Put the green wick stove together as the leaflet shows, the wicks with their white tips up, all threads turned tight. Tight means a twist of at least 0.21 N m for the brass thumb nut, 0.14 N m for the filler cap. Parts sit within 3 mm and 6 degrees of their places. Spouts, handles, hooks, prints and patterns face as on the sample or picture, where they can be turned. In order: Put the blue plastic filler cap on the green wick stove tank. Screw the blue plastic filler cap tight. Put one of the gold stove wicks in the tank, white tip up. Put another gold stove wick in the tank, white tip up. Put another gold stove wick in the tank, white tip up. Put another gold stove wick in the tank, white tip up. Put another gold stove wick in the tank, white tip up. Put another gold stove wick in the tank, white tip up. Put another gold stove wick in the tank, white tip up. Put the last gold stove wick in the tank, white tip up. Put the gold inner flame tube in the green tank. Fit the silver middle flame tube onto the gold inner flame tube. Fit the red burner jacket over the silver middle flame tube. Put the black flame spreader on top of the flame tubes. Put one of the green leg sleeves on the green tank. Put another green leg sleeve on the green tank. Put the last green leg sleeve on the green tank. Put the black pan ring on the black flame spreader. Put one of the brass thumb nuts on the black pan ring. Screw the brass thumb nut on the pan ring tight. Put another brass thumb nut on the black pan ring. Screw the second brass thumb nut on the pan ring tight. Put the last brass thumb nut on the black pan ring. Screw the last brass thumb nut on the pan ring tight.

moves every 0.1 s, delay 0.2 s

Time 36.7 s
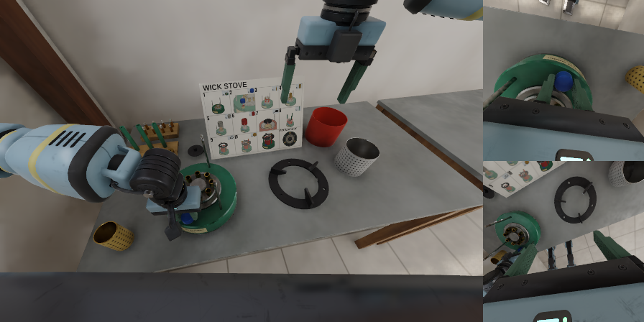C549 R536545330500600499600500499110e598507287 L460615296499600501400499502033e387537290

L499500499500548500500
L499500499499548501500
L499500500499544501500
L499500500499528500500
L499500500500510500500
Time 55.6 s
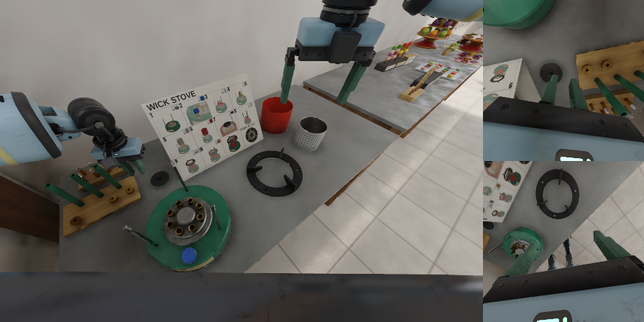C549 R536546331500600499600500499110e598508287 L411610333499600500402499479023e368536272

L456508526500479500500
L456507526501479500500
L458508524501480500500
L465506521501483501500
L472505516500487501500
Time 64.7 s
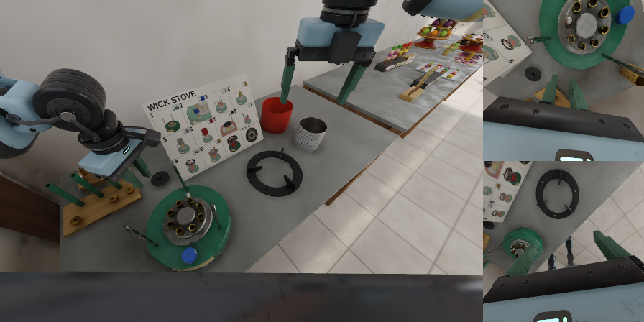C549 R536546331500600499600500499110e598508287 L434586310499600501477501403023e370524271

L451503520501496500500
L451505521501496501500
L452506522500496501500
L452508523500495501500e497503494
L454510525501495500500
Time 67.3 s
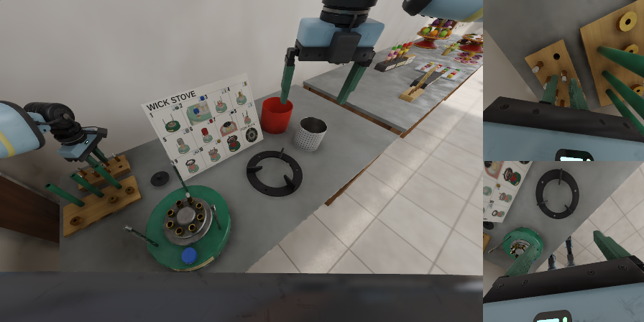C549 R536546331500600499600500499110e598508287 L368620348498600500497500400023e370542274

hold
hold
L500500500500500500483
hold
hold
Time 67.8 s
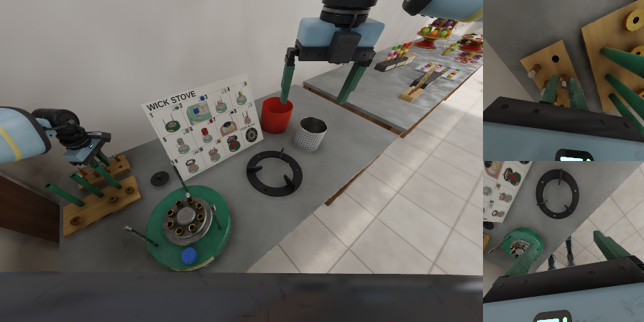C549 R536546331500600499600500499110e598508287 L368624348498600500497500400023e371544275

hold
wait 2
L500494500
L500487500
L501482500
L504482499
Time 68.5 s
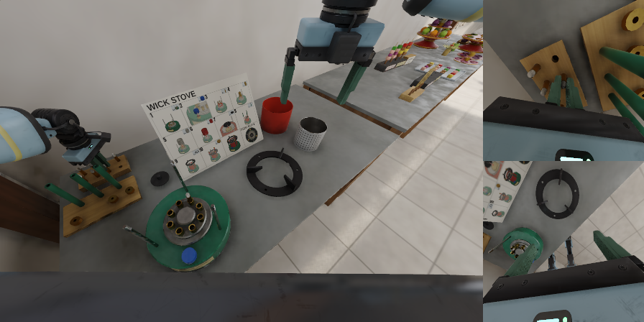C549 R536546331500600499600500499110e598508287 L368623348498600500497500400011e370543275

L515484498
L527487496
L538488493
L545489490e499489498
L547488487e500487499
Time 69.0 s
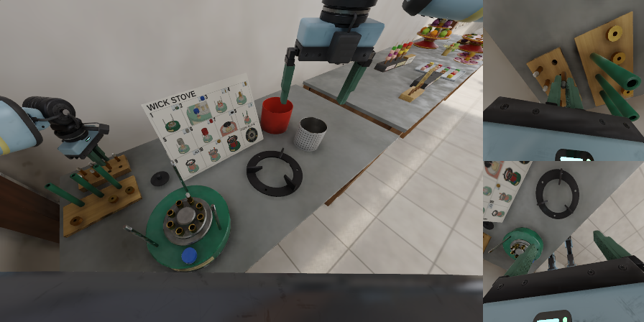C549 R536546331500600499600500499110e598508287 L375614347498600501497501400011e369539273

L548488484
L546488480
L545488478
L544488476
L543488475499501500500
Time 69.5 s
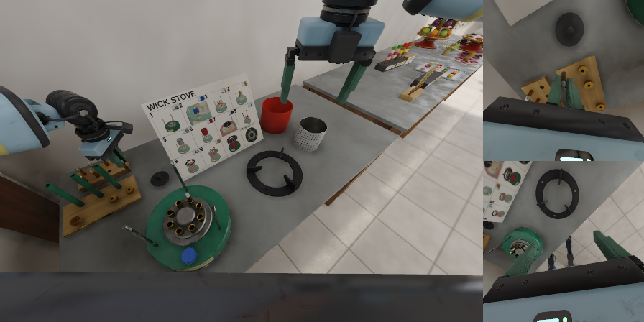C549 R536546331500600499600500499110e598508287 L400608339498600501497501400011e368534271

L543488474
L542488472e506490506
L541488471e506489507
L540488469e509491508
L537489467e508490507
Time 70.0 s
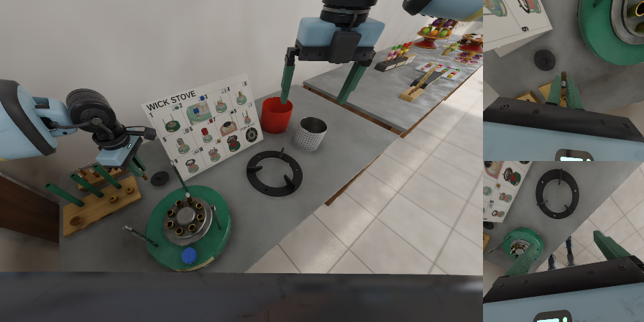C549 R536546331500600499600500499110e598508287 L423601325498600501496501400011e370530272

L535488466
L530490465
L526493465
L520499472
L515504480
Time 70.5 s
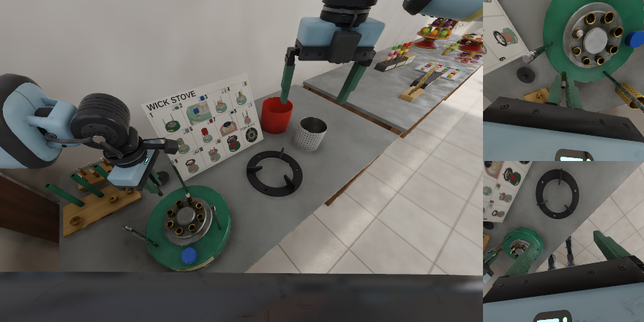C549 R536546331500600499600500499110e598508287 L443595307498600501496501400011e374525276

L508507489
L503508496
L500506499
hold
hold
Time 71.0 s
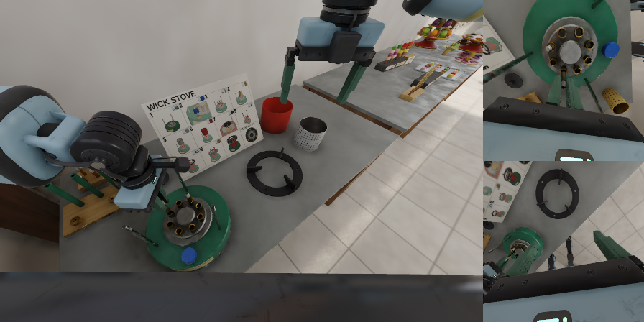C549 R536546331500600499600500499110e598508287 L450597297499600501496501400011e377525280

hold
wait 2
L500502501
L500503500
L500505500
L500505500
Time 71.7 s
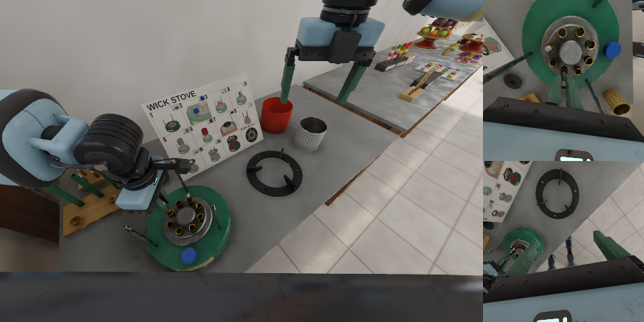C549 R536546331500600499600500499110e598508287 L449598297499600501496501400011e377525280

L500506500
L500506500
L500506500
L499506500
L499507500e502499502
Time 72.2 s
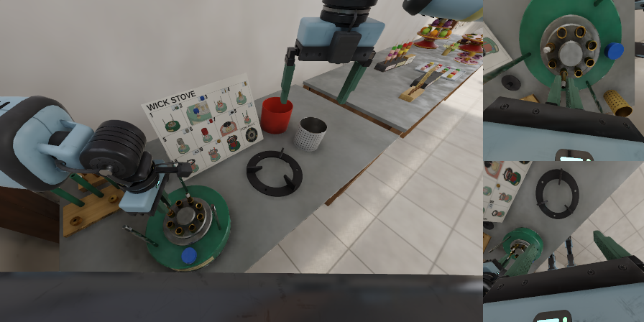C549 R536546331500600499600500499110e598508287 L450601297499600501496501400011e377527280

L499507500
L500507501500500501500
L500507501
L499507500
hold
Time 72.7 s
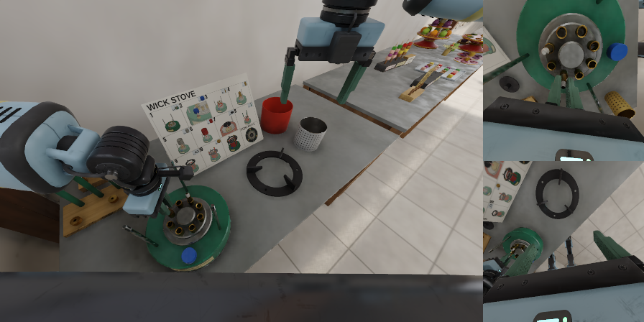C549 R536546331500600499600500499110e598508287 L450604297498600501496501400011e378527281

hold
hold
L500500501
hold
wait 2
L500500500500500500500
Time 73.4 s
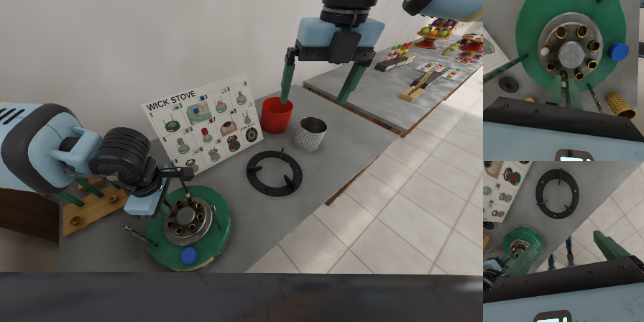C549 R536546331500600499600500499110e598508287 L450604297498600500496500400011e378528281

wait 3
L500500500500500500510
L500502500500500500509
L500503500
hold
L500499501
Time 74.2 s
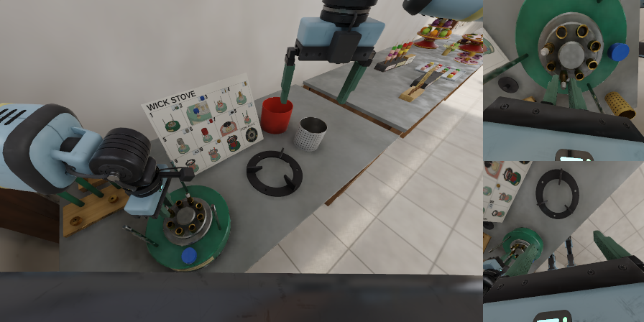C549 R536546331500600499600500499110e598508287 L450604297498600500496500400020e378528281

L500492500
L499486500
L499481500
L496479502500500500503
L487481507500501500500
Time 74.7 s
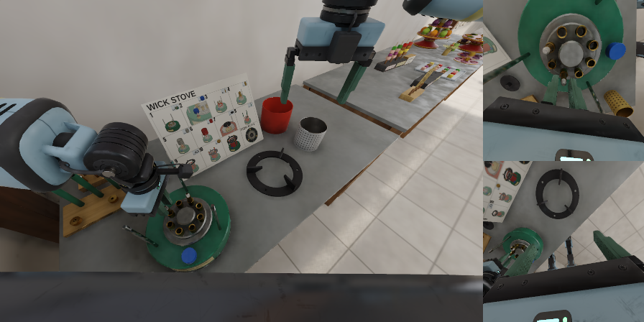C549 R536546331500600499600500499110e598508287 L449601297498600500496500400020e378527281

L475483513500502500500
L463485518500503500500e477500472
L455486522501503500500e477502469
L453490523500503500500e480506472
L452494524500504500500e484509476
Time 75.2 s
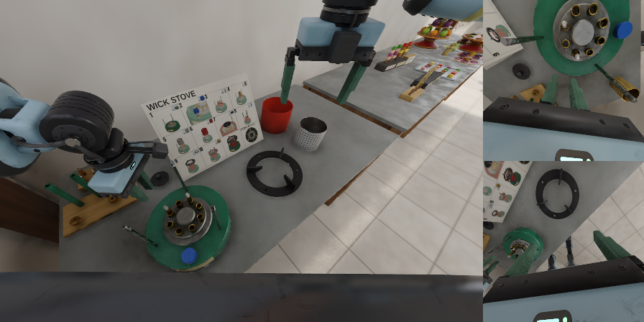C549 R536546331500600499600500499110e598508287 L436591304498600501493501400023e370524271

L451498525500505500500e487508479
L451500525500505501500
L451502525501504501500
L451504524501504501500
L451505524500505500500
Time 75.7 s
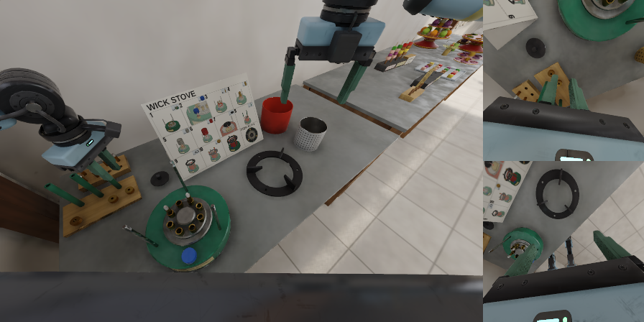C549 R536545331500600499600500499110e598508287 L410588317498600500485500401023e361528259

L451507525500505500500
L452510525501504501500
L453512524501504501500e502502506
L454515524501504501500e504501510
L456520523501504501500e507504515
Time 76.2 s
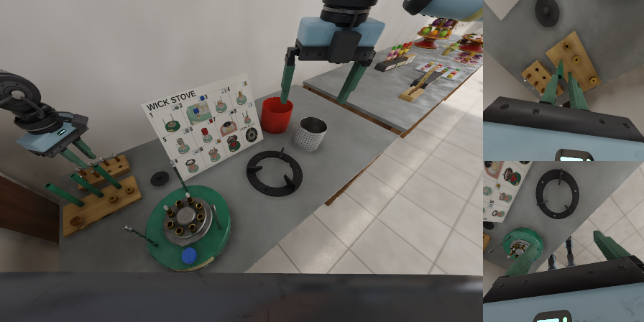C549 R536546331500600499600500499110e598508287 L383593331498600501477500403023e360533257

L460528521500504500500e508509517
L467533518501503500500e509509519
L478535512e507511514
L489531507
L496524503
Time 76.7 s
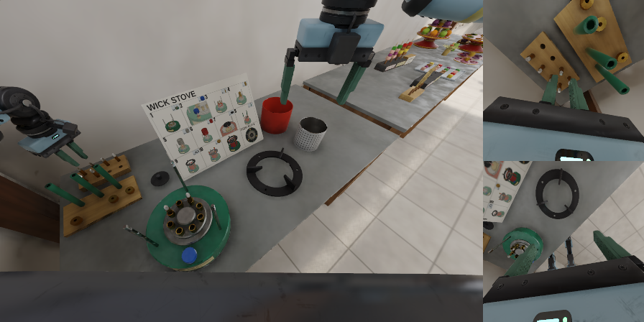C549 R536546331500600500600500499110e598508287 L362607342498600501471500404023e364536265

L500512502
L501506500
hold
hold
hold
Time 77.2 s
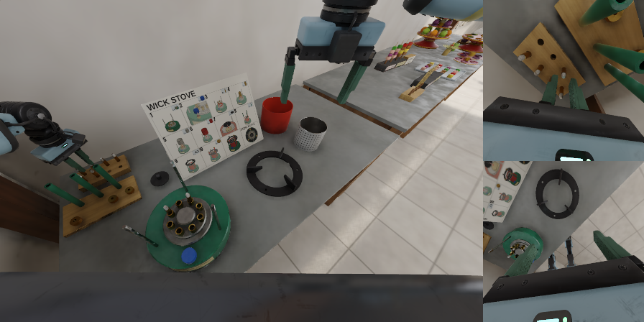C549 R536546331500600499600500499110e598508287 L360615342498600501471501404023e365539267

hold
L500506500
L500511500499501500500
L501515500
L500517501
L500515500
L500510500
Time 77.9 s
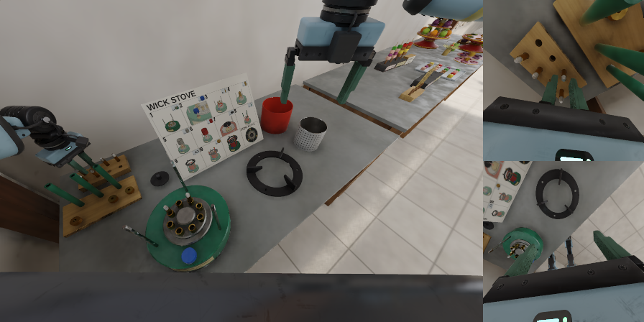C549 R536546331500600499600500499110e598508287 L360619342498600500470500405023e366541269

L500505500
hold
hold
L500500500500500500483
hold
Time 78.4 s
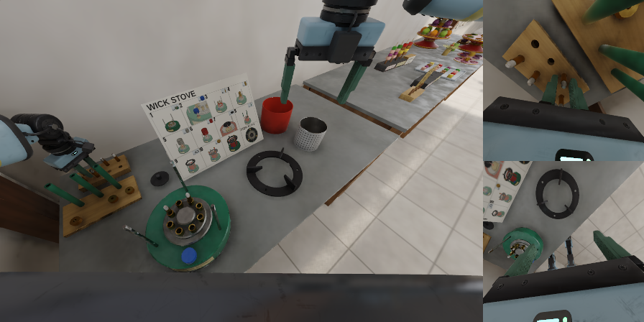C549 R536546331500600499600500499110e598508287 L360624343498600500470500405023e367543270

hold
hold
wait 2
L500493500
L500485500
L500473500
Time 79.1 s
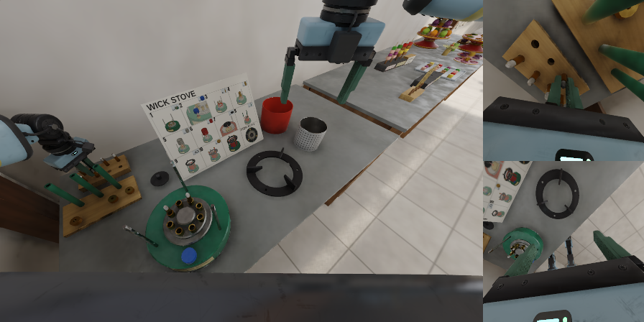C549 R536546331500600499600500499110e598508287 L360624343498600500470500405011e366543270

L501463499
L502454499
L505450497e496480491
L516453491500505500500
L527459485499510500500
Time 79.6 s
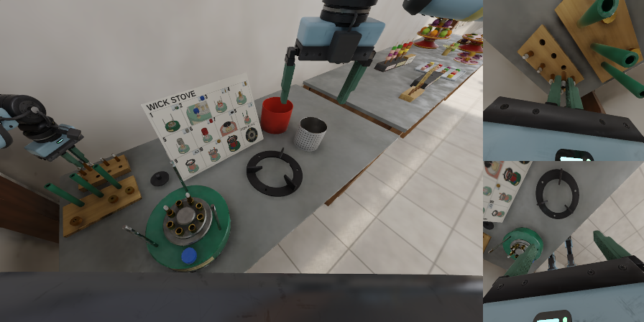C549 R536546331500600499600500499110e598508287 L360608342498600501470500405011e364537266

L535469480499514500500
L541478476499516500500
L545485474499515500500
L546490474499515500500
L546493474499517499500e498496493
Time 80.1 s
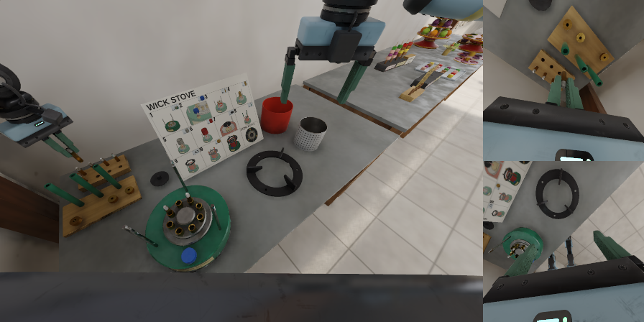C549 R536545331500600499600500499110e598508287 L375587334497600501453500412011e360531257

L546495473499519499500e499496496
L547497473499520500500e500496499
L548499473499519500500e502497504
L548500473499519499500e503495506
L547501473499519499500e506495511
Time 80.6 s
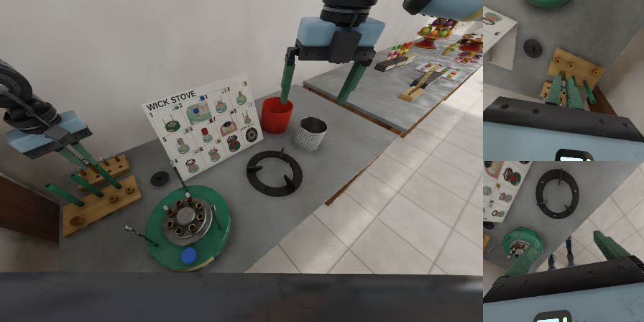C549 R536546331500600499600500499110e598508287 L400584319497600501427498432011e359530254

L547502474499519500500e509491516
L547505473499519500500
L547507474499518499500
L546510474499515499500
L544514475499515500500e520492530
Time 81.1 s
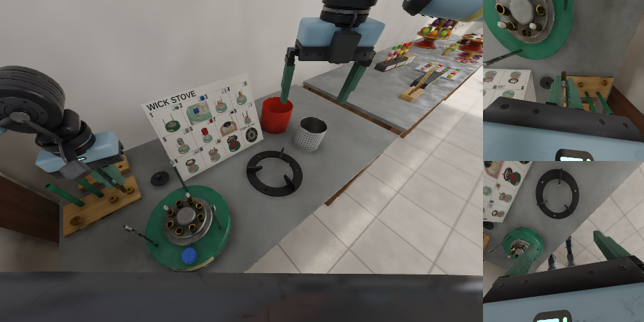C549 R536546331500600499600500499110e598508287 L426584304497600501407498462011e363526261

L541517477499516500500e524494532
L533519481499513499500e522498527
L524519486500508499500
L513516492
L504512498
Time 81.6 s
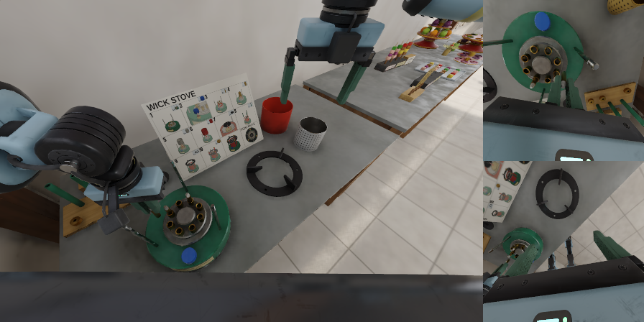C549 R536546331500600499600500499110e598508287 L448592291497600500401497490011e375523277

L500506500
hold
hold
hold
hold
